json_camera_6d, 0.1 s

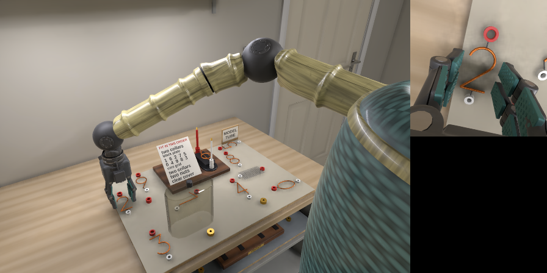R -274 200 897, 2 87 48, 86 -26 43, 50. Base. Camera 648, -2 -87 -49
{"arm": {"position": [-0.274, 0.200, 0.897], "rotation": [-0.507, -0.407, 0.759, 0.861, -0.263, 0.434], "gripper": 0.050}, "base": [0.000, 0.000, 0.000]}

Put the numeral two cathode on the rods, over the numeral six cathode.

{"arm": {"position": [-0.273, 0.207, 0.903], "rotation": [-0.507, -0.409, 0.759, 0.862, -0.263, 0.434], "gripper": 0.050}, "base": [0.000, 0.000, 0.000]}
